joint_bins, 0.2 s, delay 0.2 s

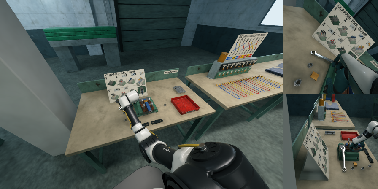R joints 28 0 82 -11 -75 14, 589 -266 964, 0 -4 -100, 97 -26 1, 24, tips 17 20 107, 17 74 107, 6 43 74, -10 40 66, -22 39 60. Torso joints 456. Base. Camera 64 -48 1568, 65 -41 -65, -53 -85 0

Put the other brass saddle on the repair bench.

131 146 125 141 126 122 63 128 128 128 128 128 128 128 128 128 128 128 128 128 128 128 128 128 128 128
